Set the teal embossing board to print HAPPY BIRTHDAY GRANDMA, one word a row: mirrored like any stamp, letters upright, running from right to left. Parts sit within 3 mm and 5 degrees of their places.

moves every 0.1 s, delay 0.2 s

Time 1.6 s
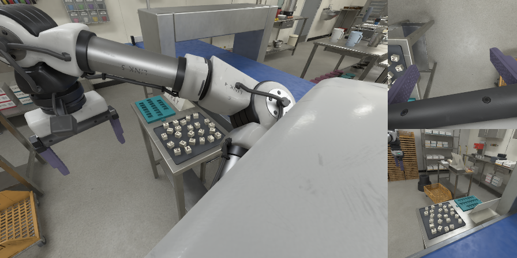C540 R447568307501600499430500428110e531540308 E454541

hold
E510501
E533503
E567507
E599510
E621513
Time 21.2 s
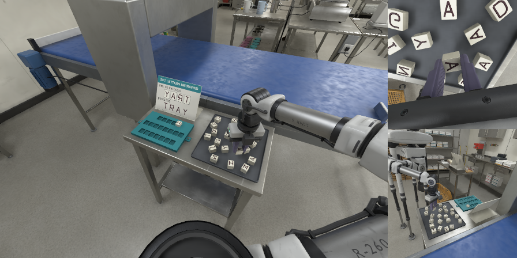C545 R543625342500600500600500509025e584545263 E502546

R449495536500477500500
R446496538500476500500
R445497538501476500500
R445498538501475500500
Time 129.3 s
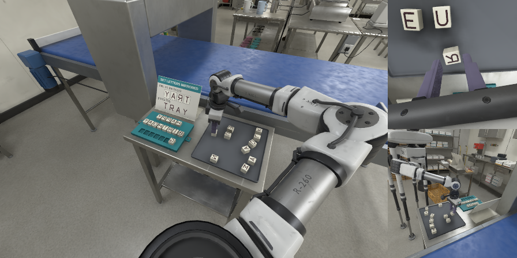C545 R525628373500600500470500405033e570551297 E502546

hold
R500505500
R500511500500499500500
R500512500
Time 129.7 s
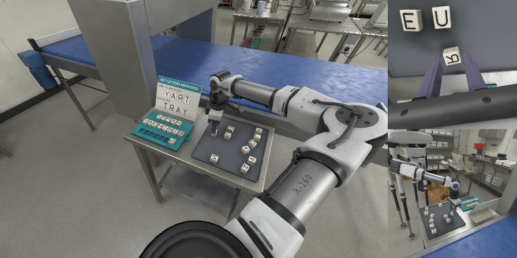C545 R525628373500600500470500405033e570551297 E502546

R500510500
R500506500
R500504500
hold
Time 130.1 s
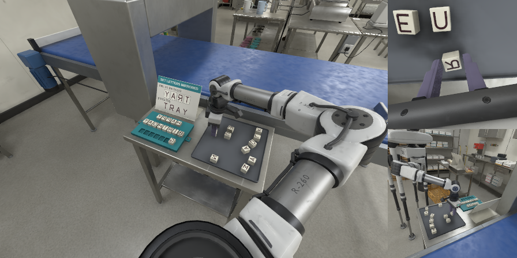C545 R525633373500600500471500404033e571553298 E502546

R500501500
hold
hold
R500500500500500500467
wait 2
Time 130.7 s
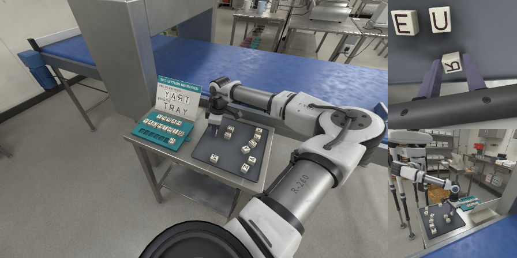C545 R525634373500600500471500404033e571554298 E502546

hold
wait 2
R500497500
R500492500
R500487500
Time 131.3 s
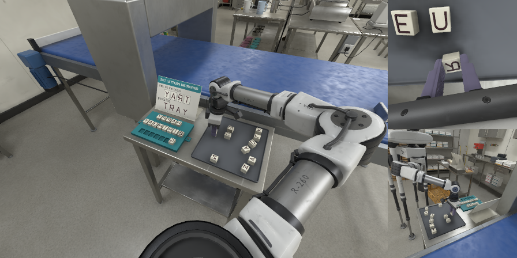C545 R525634373500600500471500404025e571554298 E502546

R500483500
R498485500500496500500
R494490499500491500500
R489493498500483500500
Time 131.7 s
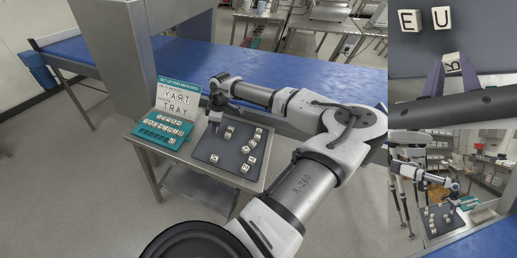C545 R525628373500600500471500404025e570551297 E502546

R484495496500473500500
R478496495500464499500
R473495494500456499500
R470495493500452500500
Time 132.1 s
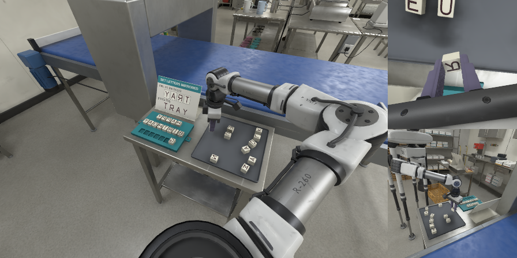C545 R521625372500600500496500400025e570550298 E502546

R469497493500451500500e494510511
R469497494500450500500
R470498494500450500500
R470498493500450500500
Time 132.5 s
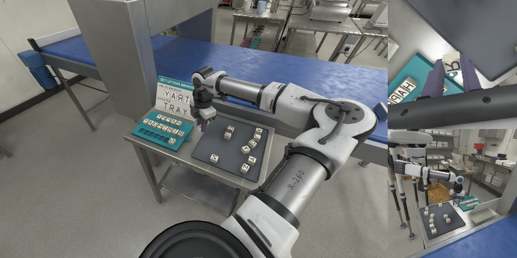C545 R508623369500600500561500421025e567553302 E502546

R469498493500450500500
R469499494501450500500
R470500494501450500500
R470500493500450499500
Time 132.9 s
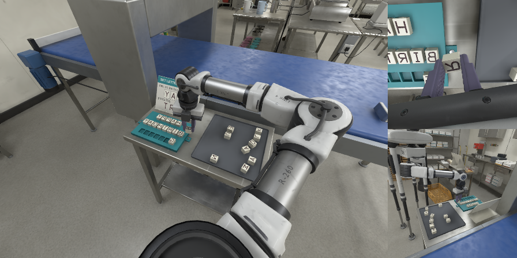C545 R495622367500600500599500484025e562555308 E502546

R469500493500450499500
R471501494500454500500
R476502495500460500500
R482503496500469500500
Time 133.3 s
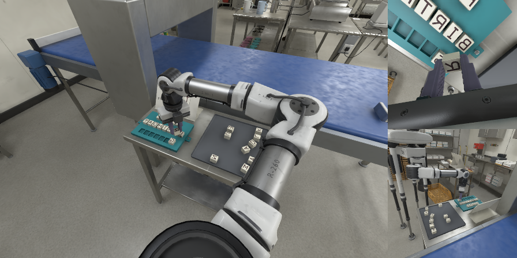C545 R483622364500600500588500547025e556558314 E502546

R487504497500478500500
R492507498500487500500
R496511499500494500500
R499510500
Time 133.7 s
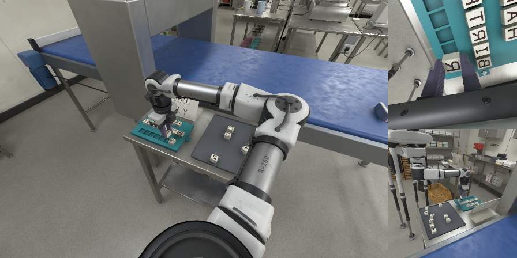C545 R473623362500600500548500588025e551560318 E502546

hold
hold
hold
R500505500
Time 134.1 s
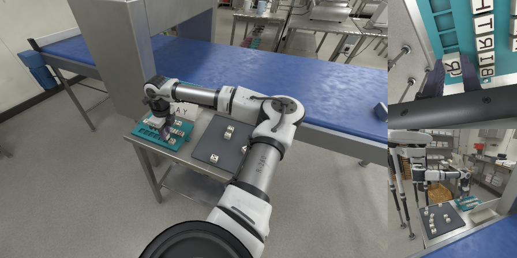C545 R472627362500600500543500590025e550562319 E502546

R500510500499500500500
R500511500
R500509501
R500507501
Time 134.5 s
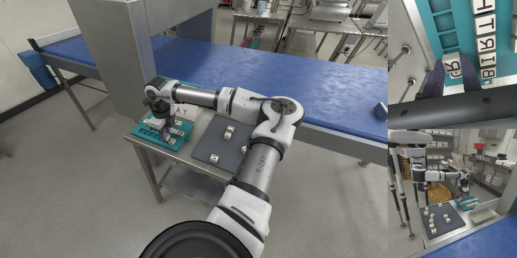C545 R472629362500600499543501590025e550563319 E502546

R500506500
R500505500
R500504500
hold
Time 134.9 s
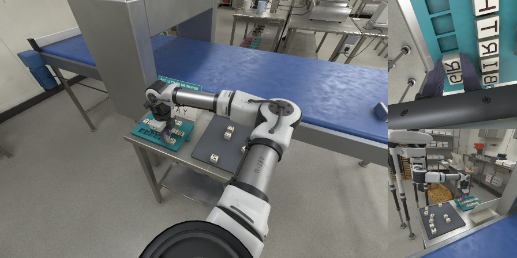C545 R472632362500600499543501590025e550565320 E502546

hold
R500501500500500500510
R500501500500500500508
hold
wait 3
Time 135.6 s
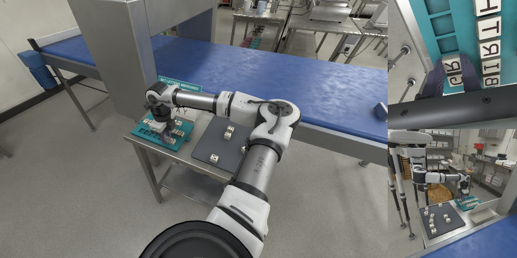C545 R472633362500600499543501590025e550565320 E502546

R500498500
R500492500
R502486499500499500500
R508487497500496500500
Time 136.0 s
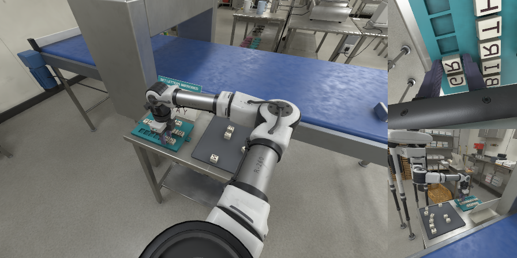C545 R472633362500600499543501590033e550565320 E502546

R515491495500493500500
R526493493500488500500
R536494490500482500500e529501477
R547495486500477500500e537504468
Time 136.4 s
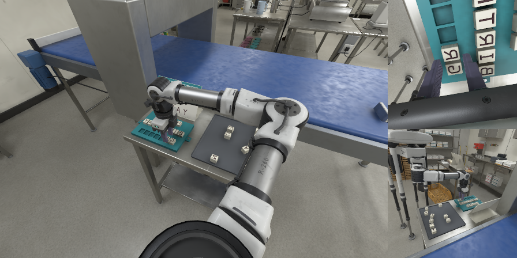C545 R476628361500600499538501592033e553562317 E502546

R554496483500474500500
R557496483500472500500
R557497483500472500500
R557499483500472499500
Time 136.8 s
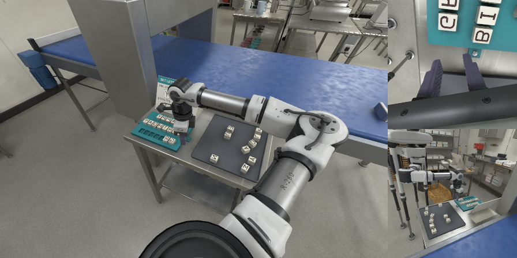C545 R492626356500600499512501599033e568563304 E502546

R557500482500472499500
R558500482500472499500
R558500483500472500500
R557502483500471500500
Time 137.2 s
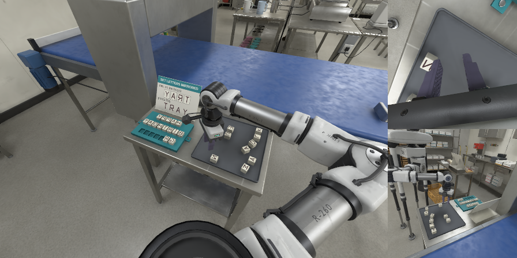C545 R519625347500600500465500594033e582565283 E502546

R556503483500472499500
R550504485499476499500
R541504488499480499500
R530506491500485499500
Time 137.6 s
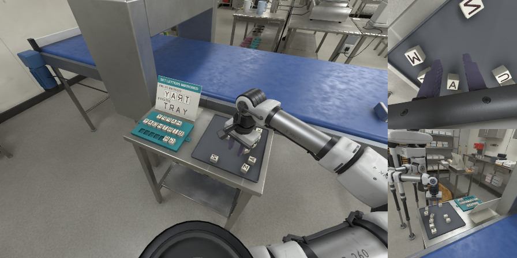C545 R544625340499600500430499571033e589567262 E502546

R520507494500489499500
R511504497
hold
R500500500500500500500
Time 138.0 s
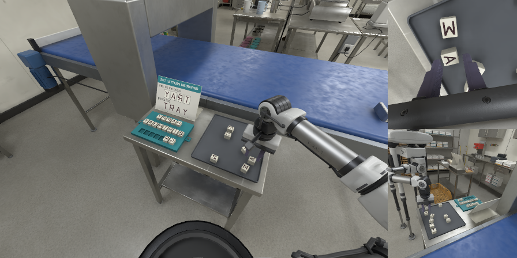C545 R557628335500600500415500553033e591569252 E502546

hold
hold
R499503500
R497506500
R498508500
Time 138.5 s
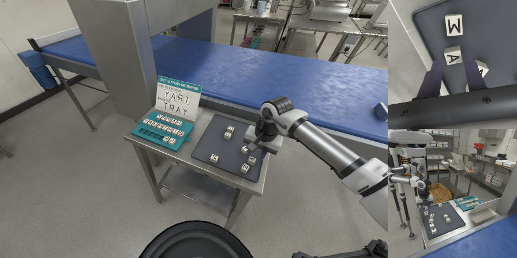C545 R558628335500600500414500552033e591570251 E502546

R499508500
R500507500
R500506500
R500504500
